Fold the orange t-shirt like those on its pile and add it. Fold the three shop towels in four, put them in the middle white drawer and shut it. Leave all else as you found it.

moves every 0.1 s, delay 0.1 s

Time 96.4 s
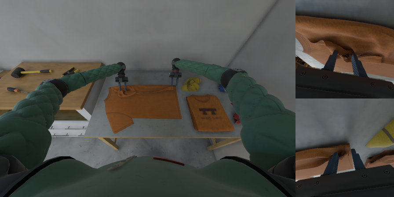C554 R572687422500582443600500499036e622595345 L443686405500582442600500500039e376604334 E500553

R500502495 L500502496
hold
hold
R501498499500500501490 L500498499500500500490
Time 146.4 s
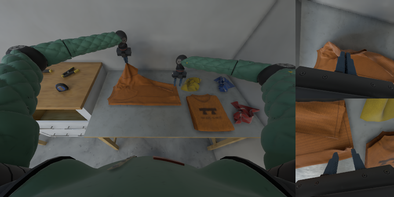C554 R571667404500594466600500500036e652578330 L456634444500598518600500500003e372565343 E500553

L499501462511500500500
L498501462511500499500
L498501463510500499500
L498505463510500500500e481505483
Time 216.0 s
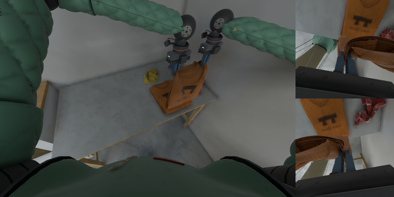C553 R590597380503600492592501540007e680557299 L543597359503600492591500541006e418511355 E500553

hold
hold
hold
hold
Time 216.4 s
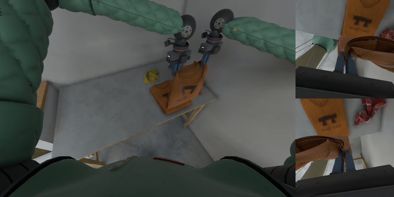C553 R590597380503600492592501540007e680557299 L543597359503600492591500541006e418511355 E500553

hold
R499511499 L499511499
R499524500 L499525499
R499529500e498510503 L499530500
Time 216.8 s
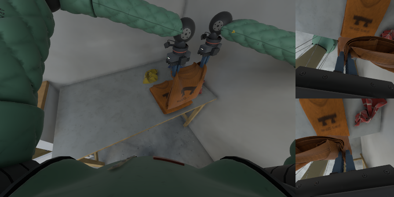C553 R590601380503600492592501540007e680557299 L543601359503600492591500541006e419512356 E500553

R499527500e498507503 L499527500
R498525500e497510505 L498525501499500499500e505520507
R497523502499499499500 L497523502e503521507
R494522508498499499500 L494521507498500499500e500523506
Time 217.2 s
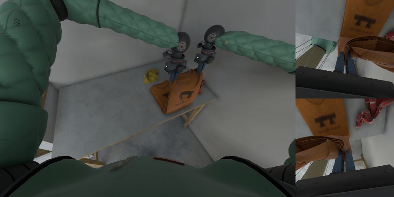C553 R590613380503600491591501540007e680561298 L543613360503600491591501541006e420520358 E500553

R492521513497500498500 L491522513496500498500e496526505
R491519518496500498500 L490520518496500498500
R489519520496500498500 L490520520496500498500
R490519519497500498500 L491519519496500498500
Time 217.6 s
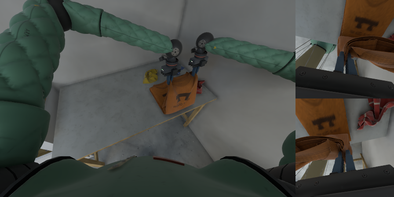C553 R587623387505599486591501541007e675565306 L540623366506599486592501540006e417528360 E500553

R491518518497500498500 L490518518497499498500
R491517517496500498500 L490518518497499498500
R490517518496500498500 L490517518496500498500
R489517519497500498500 L490517518496500498500e501525503
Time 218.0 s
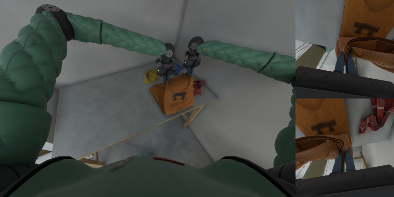C554 R583632395508598479591501541007e668569315 L536632374509598480591500541006e413537360 E500553

R489517519497500498500 L490518519497500498500e500522502
R490518518496500498500 L490518518497500498500
R491519517496500498500 L491519518496500498500
R491518518497500498500 L491519518496500498500
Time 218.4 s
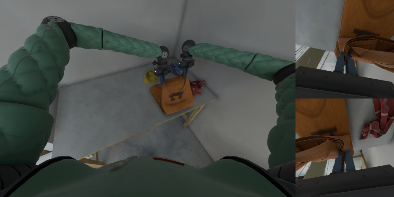C554 R579641404511596473591501540007e659573324 L532640383511596474591500541006e411545360 E500553

R491519517497500498500 L491519517496500498500
R491520516496500498500 L491520516496500498500
R491519515496499498500 L491520515496500498500e509525502
R491520515496499497500 L491520515496500498500
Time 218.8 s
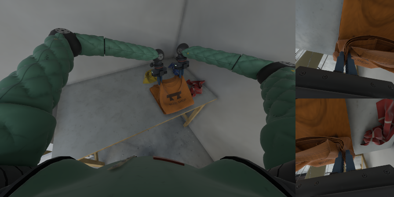C554 R576650412513594467591501540007e650577331 L529650391514594468591500540006e411556360 E500553

R492521515496500497500 L492521515496500498500
R492521515497500498500 L492523515496500498500
R492520515497500498500 L492522515497500499500
R492522514497500498500 L492522514497499499500
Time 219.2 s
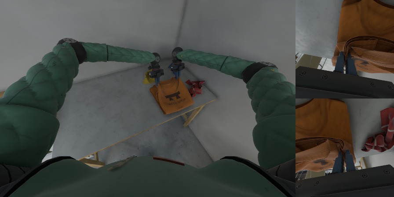C554 R573660419516591462591501541007e639582338 L526660398516591461592501540006e412565360 E500553

R492523513497500498500 L492522514497499498500e515525501
R493522513497500499500 L492523513497500498500
R493521513498500499500 L494522512497500499500
R493522512498499498500 L494523511497500499500
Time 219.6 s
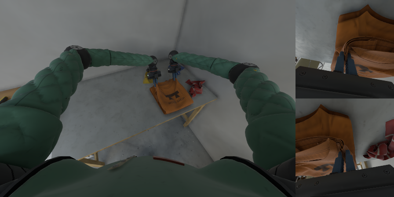C554 R570670425518588457592501540007e628587344 L523670404519588457591501541006e415573359 E500553

R493522510497499498500 L494522510498500498500
R496513505 L495513506499500499500
L498503501
R500498499
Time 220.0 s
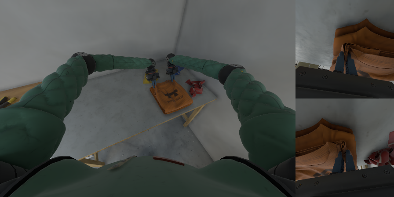C554 R568678429520586454591501541007e618591347 L521678408520586454591501541006e418581358 E500553

hold
hold
hold
R498499500 L498500500
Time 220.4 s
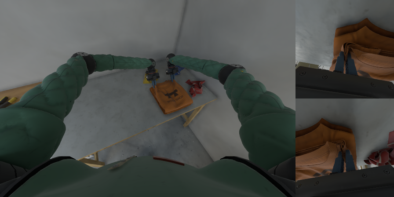C554 R568678429520587454591501541007e617591348 L521678408520587454591501541006e418581359 E500553

R497499500
hold
hold
hold
L499499499
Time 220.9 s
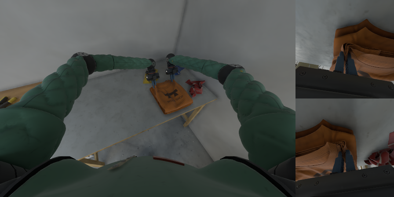C554 R568678429520587454591501541007e617591348 L521678408520587454591501541006e418581359 E500553

hold
R500498499501501500505 L498499499500500500503
R500499499502502500500 L498499499501500500500
R501500500502502501511 L497500498501500500509
R502500500502502501500 L496500497501500500500
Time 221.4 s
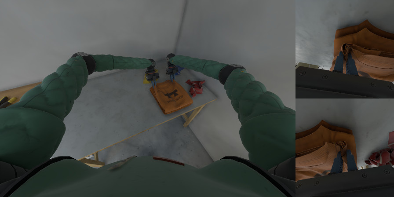C554 R568679429519587455592500539018e618591347 L521678408520587455591500541018e418581358 E500553

R504499500502503501500 L495499497501500501500
R504499501502504501500 L494499497501500501500e507502501
R506499502502504500504 L492499496501500500504
R508499502503504500500 L490499495501500500500
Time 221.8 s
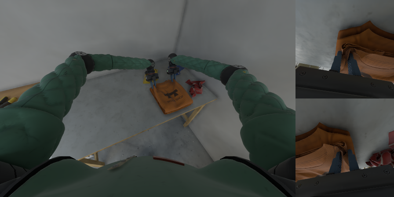C554 R570679430515589457594501535023e620591346 L519679407519588456591501541022e416580358 E500553

R508498503503505501500 L489499495
R509498503502505501500 L490498495501500501500
R509498503502505501503 L490498495501500501503
R510499503502505500500 L488498495501500500500
